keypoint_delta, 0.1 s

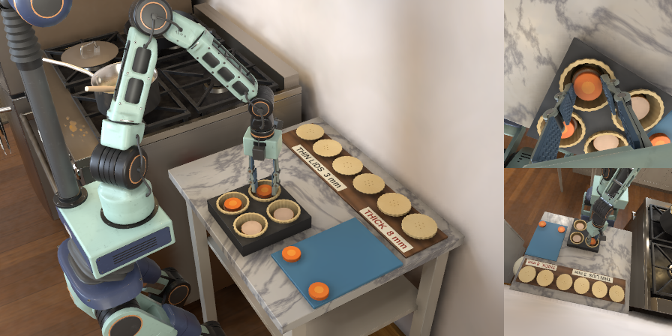R -9 1079 1295, 0 100 0, 96 0 -27, 46. Base. Camera 1941, -3 62 79, 100 4 0

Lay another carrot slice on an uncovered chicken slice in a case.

R500500500486501504514500496 B500500500
